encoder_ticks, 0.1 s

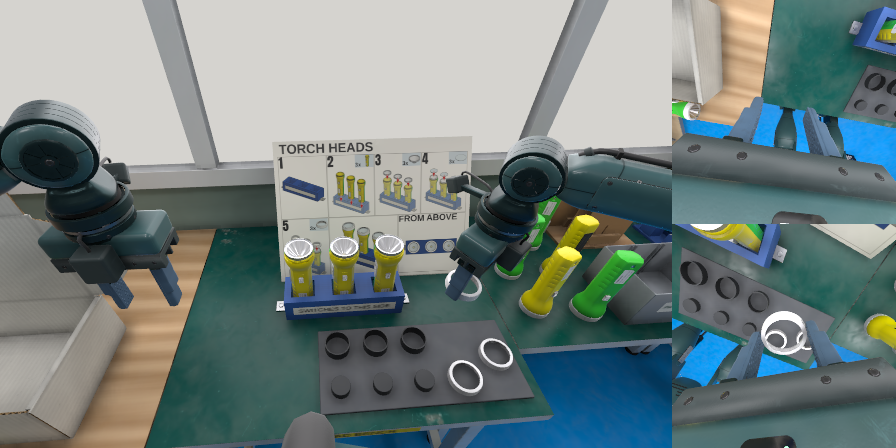R joints 85 59 -87 115 87 -84 18, 422 -233 161, 5 9 -99, 60 -80 -4, 54. L joints 96 57 -89 122 96 -94 64, 379 216 221, 0 0 -100, -1 -100 0, 52. Torso joints 413. Base. Head -4 40. Camera 114 -6 550, 76 -5 -64, -7 -100 0
3011,2725,1054,3354,3038,1097,2257,54,3141,2699,1038,3432,3144,984,2778,52,413,0,0,2048,2003,2504

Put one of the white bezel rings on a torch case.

3044,2683,1091,3310,3091,1064,2086,49,3140,2699,1038,3431,3144,984,2777,52,413,0,0,2048,2004,2504
